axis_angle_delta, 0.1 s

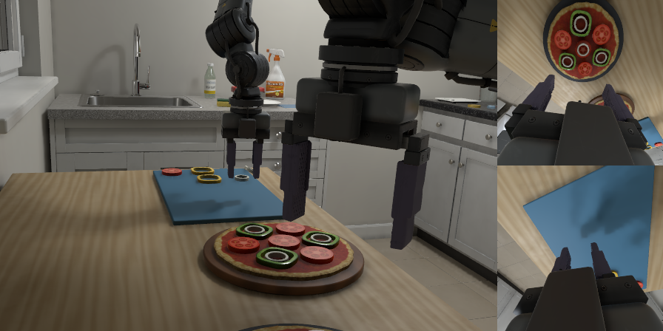R 263 -297 931, 0 0 -100, 98 -18 0, 41. L 333 279 1034, 0 0 -100, 64 -77 0, 94. Base. Camera 543 667 1180, -28 -93 -23, -96 28 4

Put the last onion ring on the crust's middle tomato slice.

right position: -1.3 -5.1 0.0; rotation: 0.00 0.00 -1.00 1.5
left position: 0.0 0.0 0.0
base: 0.0 0.0 0.0
